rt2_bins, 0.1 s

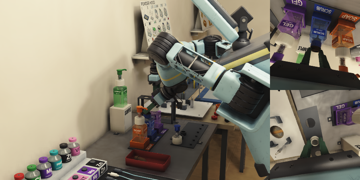R 573 -300 921, -1 1 -100, 1 100 1, 26. L 528 -53 927, 71 -1 -70, 0 100 -1, 26. Base. Camera -62 1424 1491, 39 -88 -28, -92 -40 -2

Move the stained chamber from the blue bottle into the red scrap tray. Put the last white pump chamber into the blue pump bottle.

0 128 128 133 128 128 128 206 128 128 134 128 128 128 205 128 128 128
